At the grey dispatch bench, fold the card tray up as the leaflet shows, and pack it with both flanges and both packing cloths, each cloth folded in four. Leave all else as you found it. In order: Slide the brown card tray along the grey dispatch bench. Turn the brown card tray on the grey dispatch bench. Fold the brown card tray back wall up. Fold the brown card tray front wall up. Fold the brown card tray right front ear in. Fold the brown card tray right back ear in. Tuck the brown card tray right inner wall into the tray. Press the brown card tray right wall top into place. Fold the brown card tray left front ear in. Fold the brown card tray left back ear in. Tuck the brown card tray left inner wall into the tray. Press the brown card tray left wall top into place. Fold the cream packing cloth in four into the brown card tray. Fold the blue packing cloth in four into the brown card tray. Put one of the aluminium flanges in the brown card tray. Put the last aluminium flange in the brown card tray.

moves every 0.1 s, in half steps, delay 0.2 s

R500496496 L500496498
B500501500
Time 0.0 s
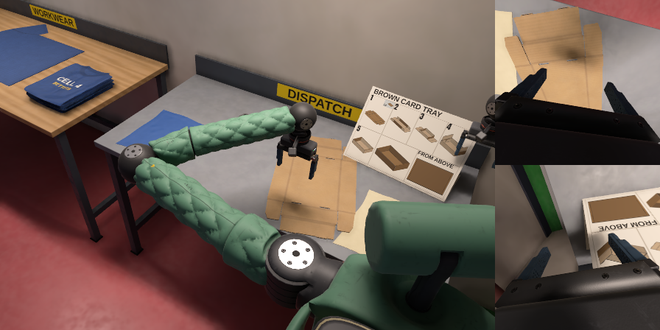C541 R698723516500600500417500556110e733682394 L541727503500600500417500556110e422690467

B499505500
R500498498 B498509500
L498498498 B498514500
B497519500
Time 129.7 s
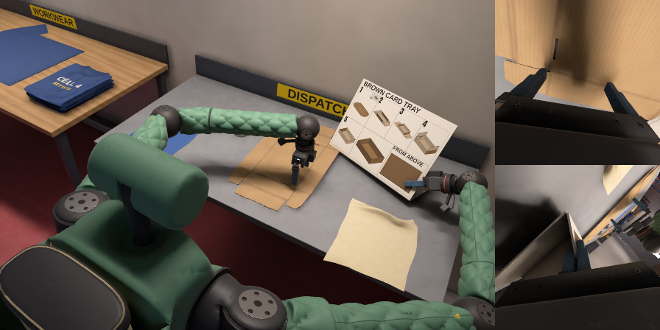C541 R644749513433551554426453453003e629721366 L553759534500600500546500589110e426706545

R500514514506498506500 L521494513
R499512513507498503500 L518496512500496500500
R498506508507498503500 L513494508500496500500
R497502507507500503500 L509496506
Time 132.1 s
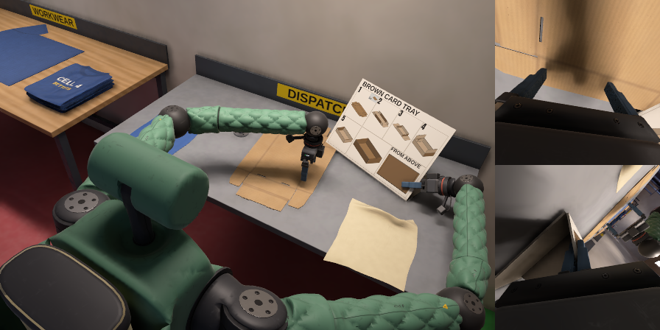C541 R645755518428545554430450449003e626726375 L560758539500600500541500591110e433706543

hold
hold
hold
hold
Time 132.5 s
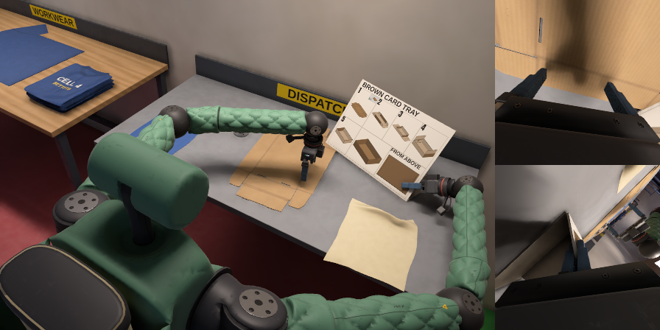C541 R645756518428545553430450449003e626726375 L560758539500600500541500591110e433706543

hold
hold
hold
hold
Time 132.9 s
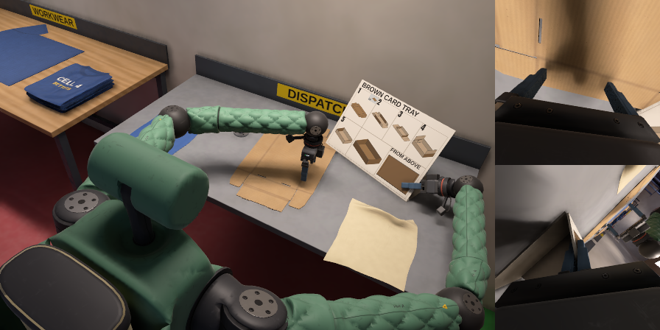C541 R645756518428545553430450449003e626726375 L560758539500600500541500591110e433706543

hold
hold
hold
hold
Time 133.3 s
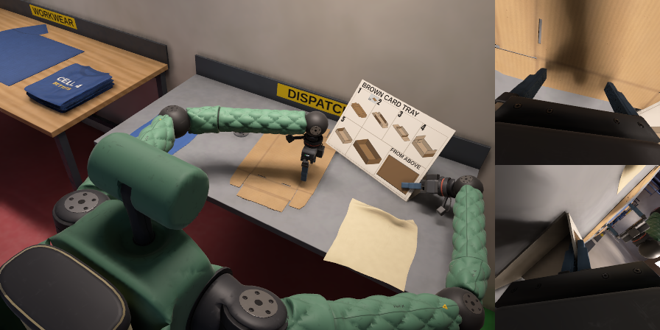C541 R645756518428545553430450449003e626726375 L560758539500600500541500591110e433706543

hold
hold
hold
hold
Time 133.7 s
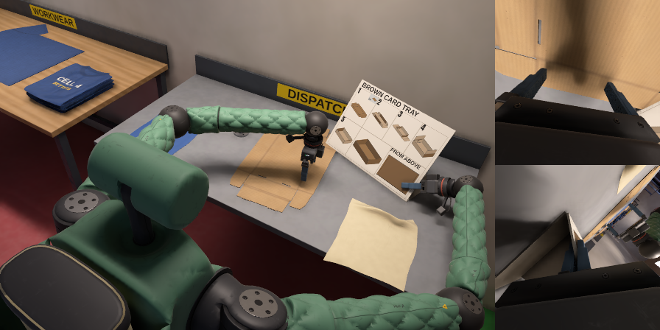C541 R645756518428545553430450449003e626726375 L560758539500600500541500591110e433706543

hold
hold
hold
hold
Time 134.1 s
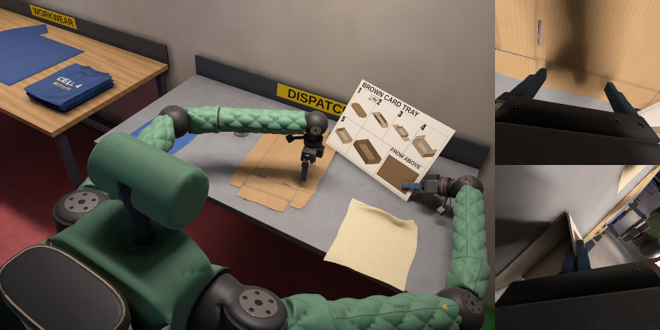C541 R645756518429545553430450449003e626726375 L560758539500600500541500591110e433706543

hold
hold
hold
hold
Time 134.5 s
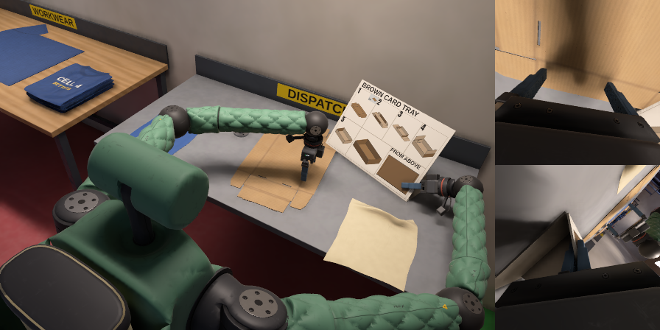C541 R645756518429545553430450449003e626726375 L560758539500600500541500591110e433706543

hold
hold
hold
hold
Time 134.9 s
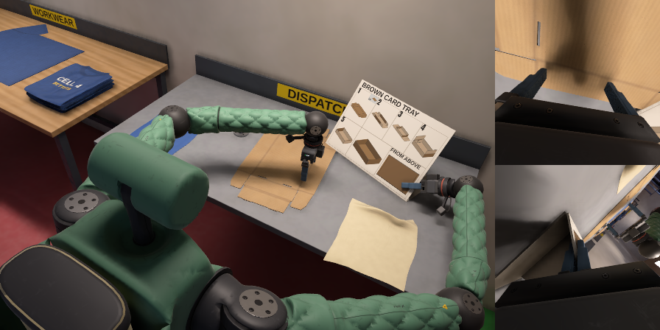C541 R645756518429545553430450449003e626726375 L560758539500600500541500591110e433706543

hold
hold
hold
hold
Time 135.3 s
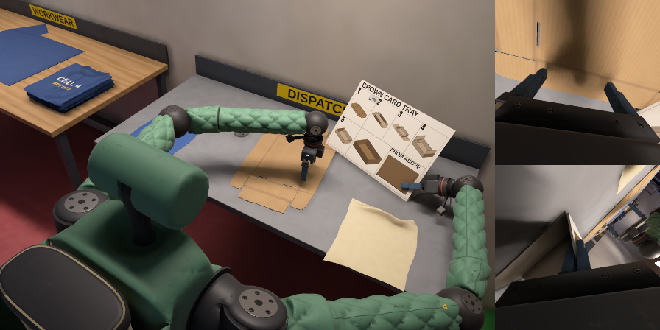C541 R645756518429545553430450449003e626726375 L560758539500600500541500591110e433706543

hold
hold
hold
hold
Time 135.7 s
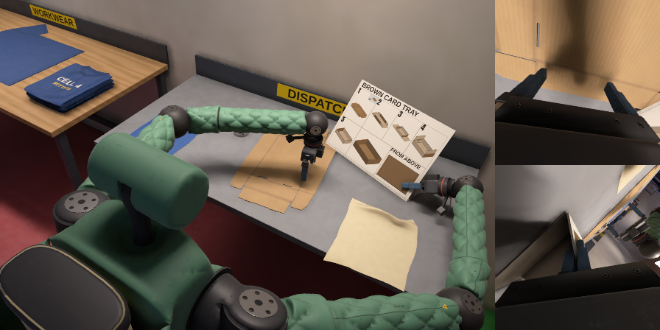C541 R645756518429545553430450449003e626726375 L560758539500600500541500591110e433706543

hold
hold
hold
hold
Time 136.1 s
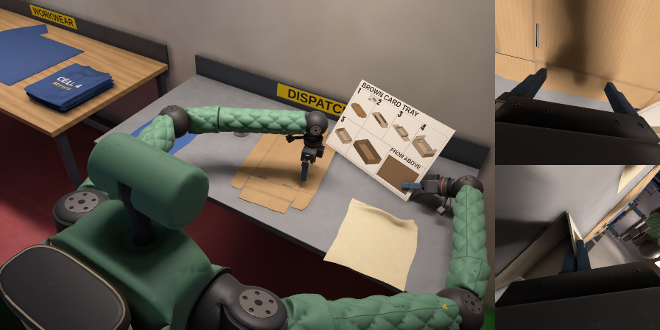C541 R645756518428545553430450449003e626726375 L560758539500600500541500591110e433706543

hold
hold
hold
hold
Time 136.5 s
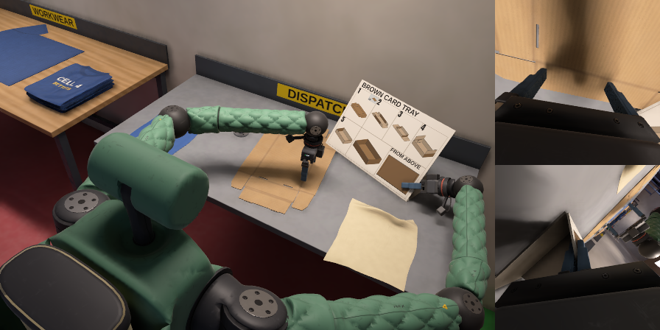C541 R645756518428545553430450449003e626726375 L560758539500600500541500591110e433706543

hold
hold
L501500494
L507506488500502500500
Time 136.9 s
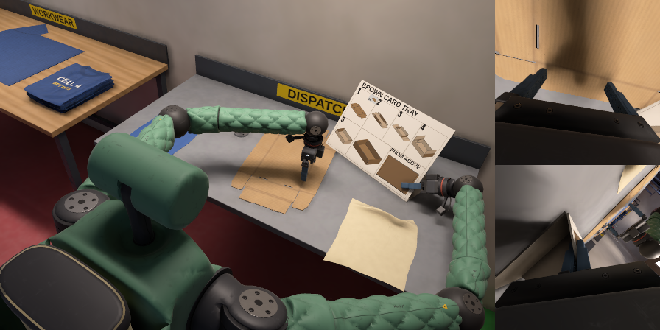C541 R645756518429545553430450449003e626726375 L560758539500600500541500591110e433706543

R497494499 L513512484500504500500
R497496499e495502525 L515514483500504500500
Re495502525 L512514482
L508514487500502500500
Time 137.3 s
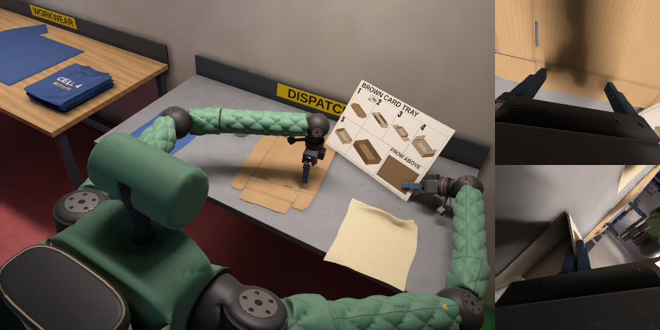C541 R645756518429545553430450449003e626726375 L562760537500600500542500591110e435707542

L503514493
R497496499 L501512497
L499512498
R497498499 L499510498
